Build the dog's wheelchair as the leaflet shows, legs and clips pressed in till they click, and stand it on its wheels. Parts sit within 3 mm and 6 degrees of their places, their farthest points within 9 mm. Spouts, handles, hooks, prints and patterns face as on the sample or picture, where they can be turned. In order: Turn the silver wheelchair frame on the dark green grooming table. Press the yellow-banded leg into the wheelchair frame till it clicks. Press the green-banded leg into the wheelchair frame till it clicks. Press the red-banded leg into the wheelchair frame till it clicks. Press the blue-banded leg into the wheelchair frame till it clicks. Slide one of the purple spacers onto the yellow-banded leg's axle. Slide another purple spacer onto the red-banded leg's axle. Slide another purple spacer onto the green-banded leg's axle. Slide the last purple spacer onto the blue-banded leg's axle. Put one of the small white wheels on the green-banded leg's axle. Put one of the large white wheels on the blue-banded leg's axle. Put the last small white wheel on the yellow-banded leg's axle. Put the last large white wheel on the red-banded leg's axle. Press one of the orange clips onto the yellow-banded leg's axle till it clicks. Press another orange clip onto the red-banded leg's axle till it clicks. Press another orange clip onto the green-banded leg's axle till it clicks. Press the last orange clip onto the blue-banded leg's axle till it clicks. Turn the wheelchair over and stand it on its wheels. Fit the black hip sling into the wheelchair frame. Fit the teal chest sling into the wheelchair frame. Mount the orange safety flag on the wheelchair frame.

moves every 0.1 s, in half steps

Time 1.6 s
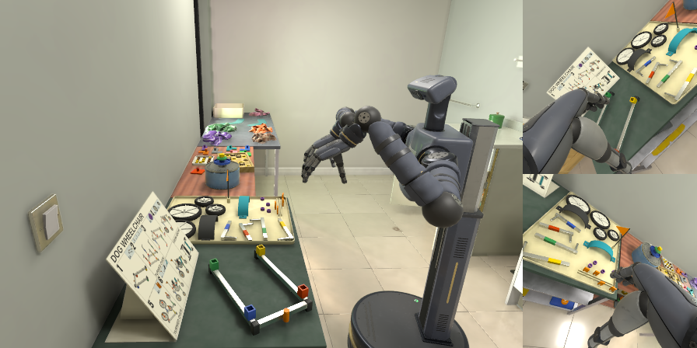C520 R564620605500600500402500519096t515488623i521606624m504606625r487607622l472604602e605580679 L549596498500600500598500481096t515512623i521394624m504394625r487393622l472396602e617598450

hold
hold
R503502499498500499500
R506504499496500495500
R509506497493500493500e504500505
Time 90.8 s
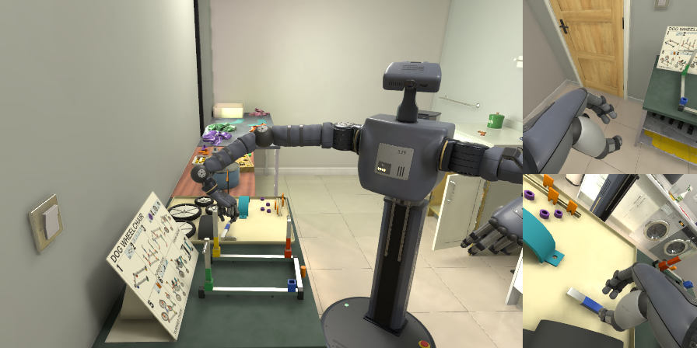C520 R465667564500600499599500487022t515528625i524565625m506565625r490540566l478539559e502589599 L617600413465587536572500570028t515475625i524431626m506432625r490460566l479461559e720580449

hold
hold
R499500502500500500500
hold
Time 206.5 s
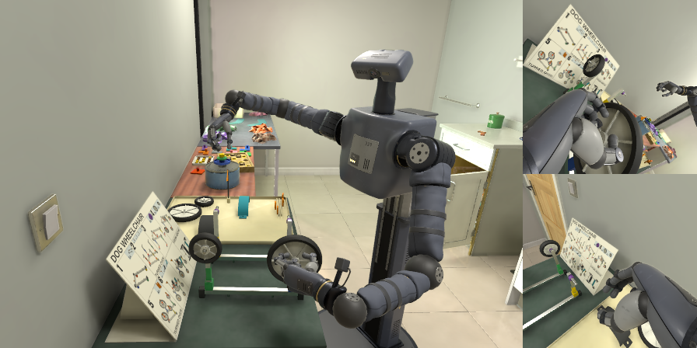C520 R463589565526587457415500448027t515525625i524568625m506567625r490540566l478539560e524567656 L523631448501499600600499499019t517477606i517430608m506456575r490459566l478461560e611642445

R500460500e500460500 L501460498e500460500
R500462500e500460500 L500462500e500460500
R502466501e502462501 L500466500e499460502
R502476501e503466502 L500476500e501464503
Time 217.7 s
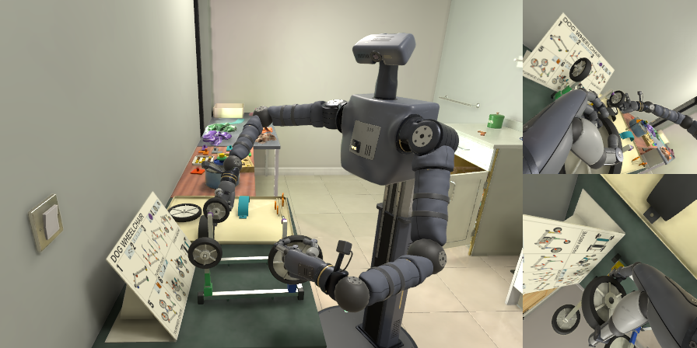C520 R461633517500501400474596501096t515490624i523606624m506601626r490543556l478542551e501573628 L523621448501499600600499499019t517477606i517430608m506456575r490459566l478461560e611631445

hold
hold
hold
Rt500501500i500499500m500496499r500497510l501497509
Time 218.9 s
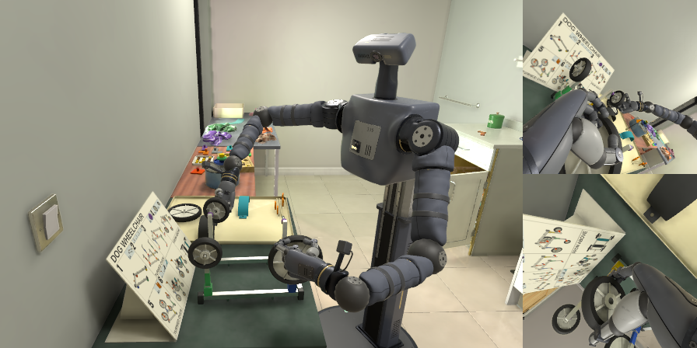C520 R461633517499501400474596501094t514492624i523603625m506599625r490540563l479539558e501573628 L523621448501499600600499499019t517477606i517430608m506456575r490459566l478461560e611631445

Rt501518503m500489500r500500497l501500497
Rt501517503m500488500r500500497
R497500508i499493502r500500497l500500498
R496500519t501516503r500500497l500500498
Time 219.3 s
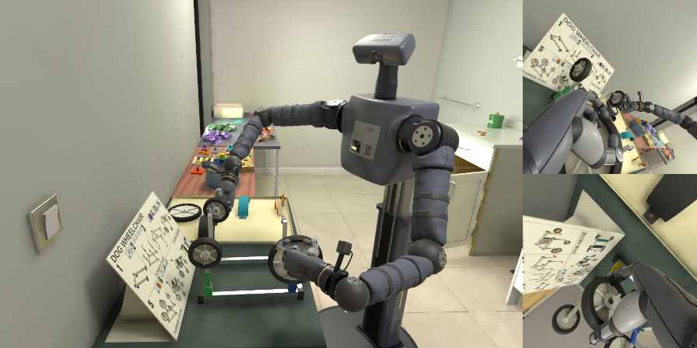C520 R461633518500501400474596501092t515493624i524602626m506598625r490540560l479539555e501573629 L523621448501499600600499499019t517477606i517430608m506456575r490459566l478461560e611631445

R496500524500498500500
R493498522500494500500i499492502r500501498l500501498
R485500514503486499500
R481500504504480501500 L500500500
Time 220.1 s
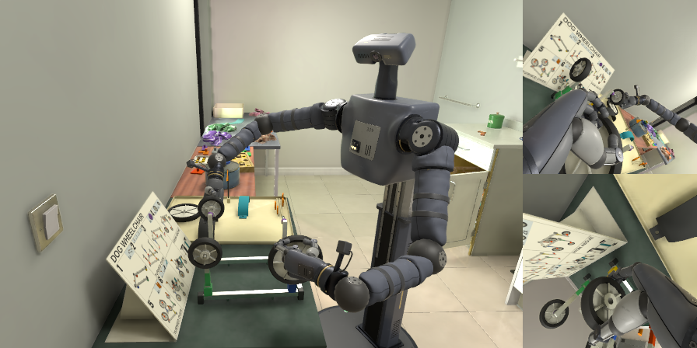C520 R455634522522505403473596499092t515492624i524601626m506598625r490541557l478541552e502581627 L523621448501499600600498499019t517477606i517430608m506456575r490459566l478461560e611631445

R497498501500496500500
hold
hold
hold
R500500500500502500500
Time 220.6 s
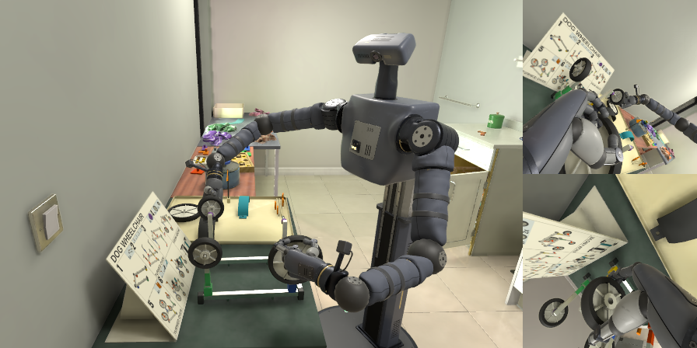C520 R455633522523505403473596498092t515492624i524601626m506598625r490542556l478542551e502581626 L523621448501499600600499499019t517477606i517430608m506456575r490459566l478461560e611631445

R501500498500506500500
R502498497500508500500
R502498497500508500500
R502498497500508500500
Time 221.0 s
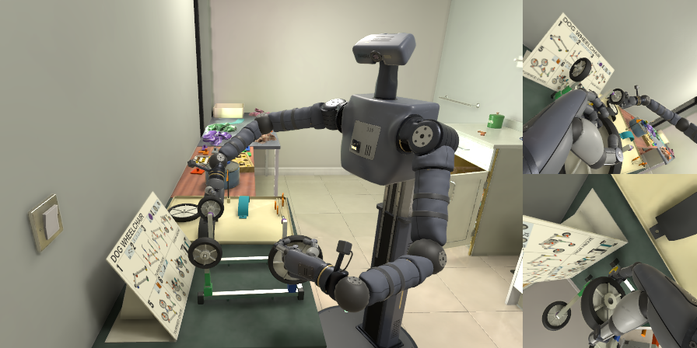C520 R455633521517505402473596500092t515492624i524601626m506598625r490542556l478542551e502580627 L523621448501499600600499499019t517477606i517430608m506456575r490459566l478461560e611631445

R501500496500506500500
R500500493500504500500
R501500491t500515503i498493502m501489500r500501500
R503500492
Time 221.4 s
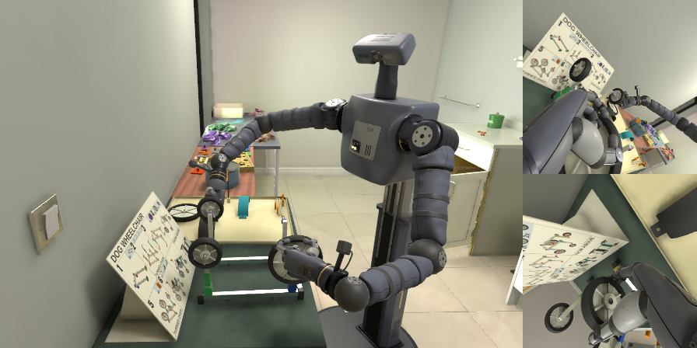C520 R455633519515505401473596500093t515492624i523602626m506598625r490543556l478542551e501580627 L523621448501499600600499499019t517477606i517430608m506456575r490459566l478461560e611631445

R503500492
hold
hold
hold
R499498494e498494496
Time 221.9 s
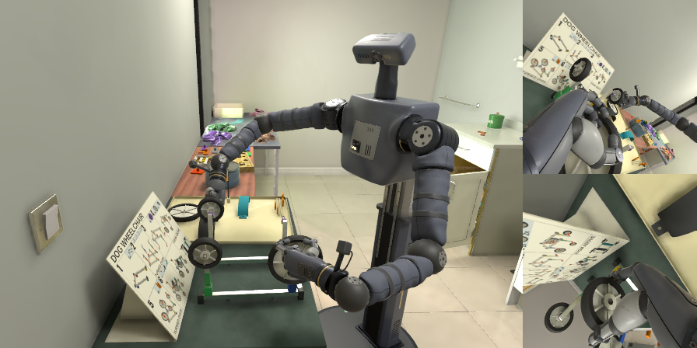C520 R455633519515505401473596500093t515491624i523602626m506597626r490543556l478542551e501580626 L523621448501499600600499499019t517477606i517430608m506456575r490459566l478461560e611631445

R501498488e492494487
R502500482
R502500479
R502500479
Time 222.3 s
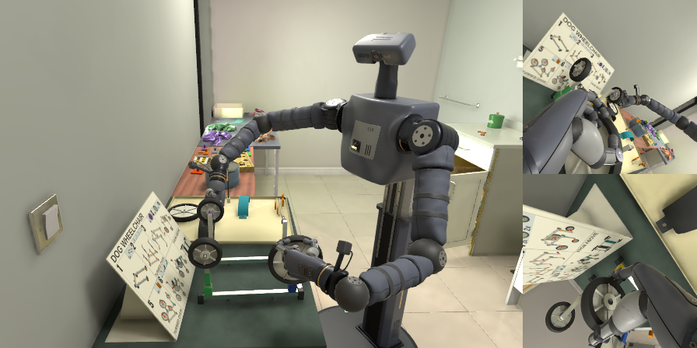C520 R456633515515504401473596500093t515491624i523602626m506597626r490543556l478542551e500579623 L523621448501499600600499499019t517477606i517430608m506456575r490459566l478461560e611631445

R502500479
R501500481
R500500486t499512502i499495501m501492500
R501500491t500504501i500498500m500497500
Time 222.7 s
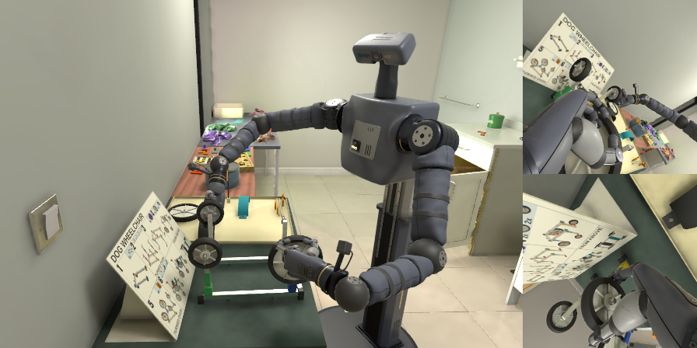C520 R456633511515505401473596500093t515491624i523602626m506597626r490543556l478542551e499579621 L523621448501499600600499499019t517477606i517430608m506456575r490459566l478461560e611631445

Rt501499500i500501500m500501500
Rt501499500i500502500m500503500
Rt501499500m500504500
hold
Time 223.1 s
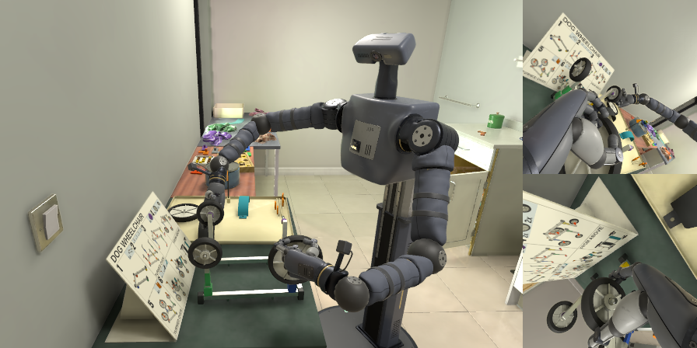C520 R456633511515505401473596500096t515488623i523603625m506600626r490543556l478542551e498579620 L523621448501499600600499499019t517477606i517430608m506456575r490459566l478461560e611631445

hold
hold
hold
R499500509
R499500519m500501500
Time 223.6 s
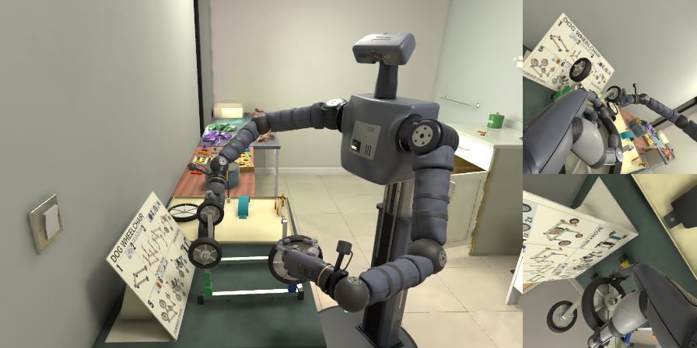C520 R456633511515505401473596500096t515488623i523603625m506601626r490543556l478542551e499579621 L523621448501499600600499499019t517477606i517430608m506456575r490459566l478461560e611631445

R499500530i500501500m500504500r500498504l500500503
R496500538t500501500m501504500r500499503l500499504
R496500534i500501500r500498507l501498506
R497498522
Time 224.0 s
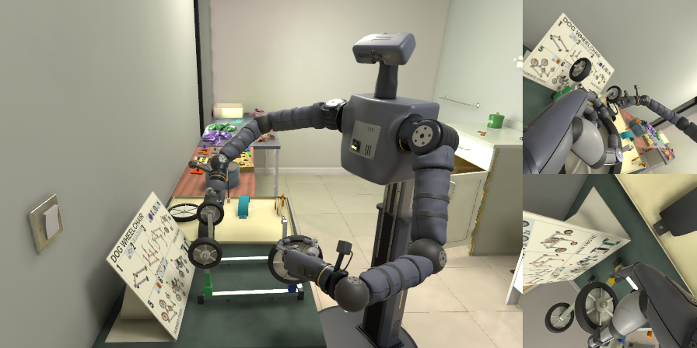C520 R455633518515505401473596500096t515489623i523604625m506605626r490541560l478540555e501579626 L523621448501499600600499499019t517477606i517430608m506456575r490459566l478461560e611631445

R499500509r500500504l500500502
Rr500500502l500500502
R500500500r500500502
hold
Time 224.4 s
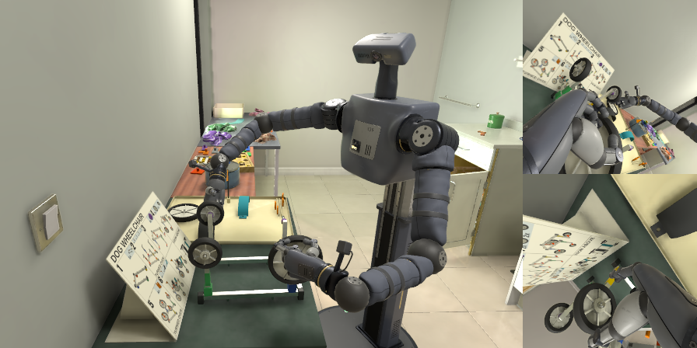C520 R455633520515505401473596500096t515489623i523604625m506605626r490541565l478540559e501580627 L523621448501499600600499499019t517477606i517430608m506456575r490459566l478461560e611631445

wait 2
Ri500501500l500499501
Rt500499500i498501499m499483498
Ri495501499m498455485
Ri493501499m499444461
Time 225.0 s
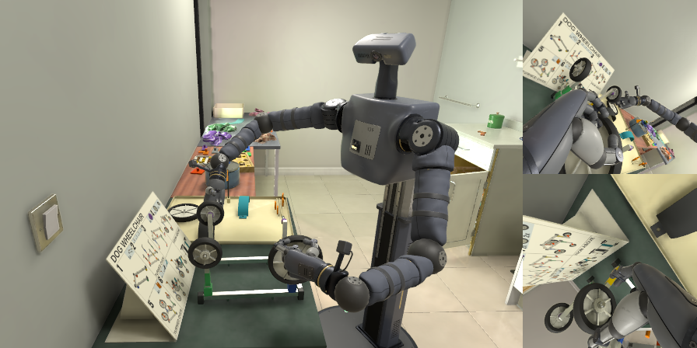C520 R455633520515505401473596500091t515488623i521605624m505584623r490541566l478539560e501579627 L523621448501499600600499499019t517477606i517430608m506456575r490459566l478461560e611631445

Rm501460454
Ri497500500m501484465
Rm501497485
Rm500499495
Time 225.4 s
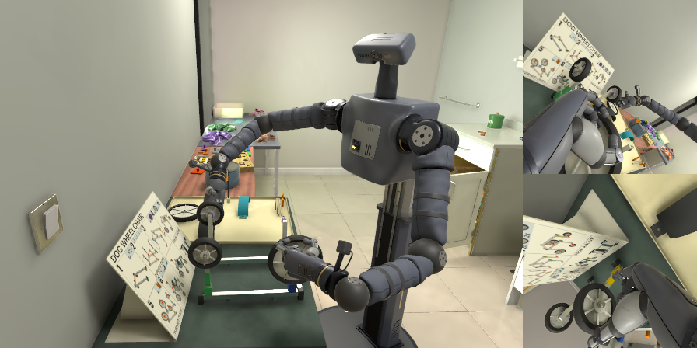C520 R455633520515505401473596500072t515488623i516606624m506544576r490541566l478539560e501579627 L523621448501499600600499499019t517477606i517430608m506456575r490459566l478461560e611631445

hold
R499502504501498503500t500508501i500492501
R495504511504494505500t500511501i500489501
R486508524509490508500t500513501i500486500
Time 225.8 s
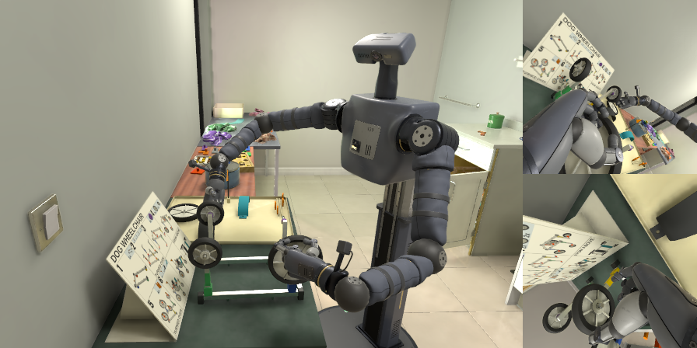C520 R455634521517506402472596501060t515495624i516598625m506543574r490541566l478539560e502580627 L523621448501499600600499499019t517477606i517430608m506456575r490459566l478461560e611631445

R478512536513486516500t500511497i499486491
R473516542517482521500t500511491i500486484
R473516547519480522500t501513483i501489484e495492497
R473518547519478522500i501491491e498490499
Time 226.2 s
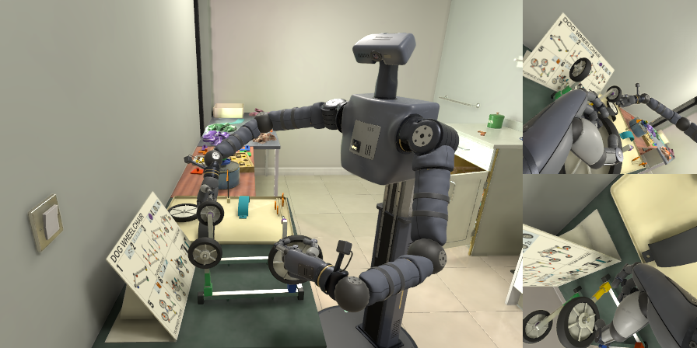C520 R449638530528521406457590508035t516511616i516579610m506543574r490541566l478539560e501579627 L523621448501499600600499499019t517477606i517430608m506456575r490459566l478461560e611631445

R473518547519478522500t501511490i501497497e498490499
R471516546519480522500t500504497i501495500
R473518547519480522500t500503499
R473518547517480524500i500499500
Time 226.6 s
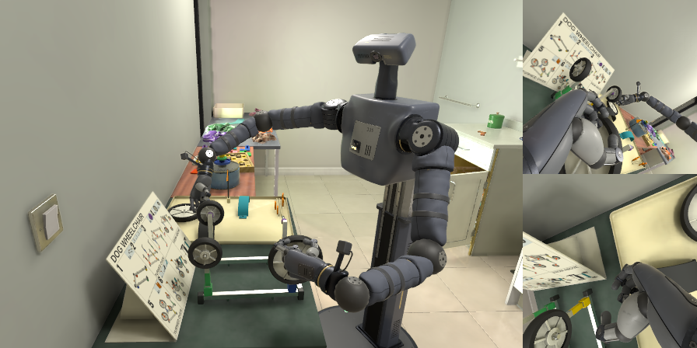C520 R443642541537539416441580511024t517519607i517572608m506543574r490541566l478539560e501577626 L523621448501499600600498499019t517477606i517430608m506456575r490459566l478461560e611631445

R473518547517480524500t500504499i500497499m500500499r500500499l501501499
R474518545519480522500t500501500i500499500m501500500r500500501l501500500
R474516545519480522500t500502499i501495499m500500499r500500499l501500499
R474516545519480522500t500501500i500501500m500500501r500500501l500500501
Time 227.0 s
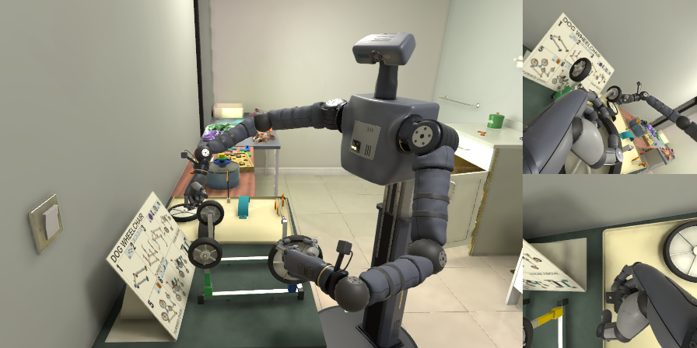C520 R438647552541557429426566511020t517521606i517570607m506543574r490541566l479539560e501577626 L523621448501499600600499499019t517477606i517430608m506456575r490459566l478461560e611631445

R474518545519480522500i500501500l499500500
R474520545519480522500l500500501
R476518546519480522500e498494499
R476518546519480522500l501500500
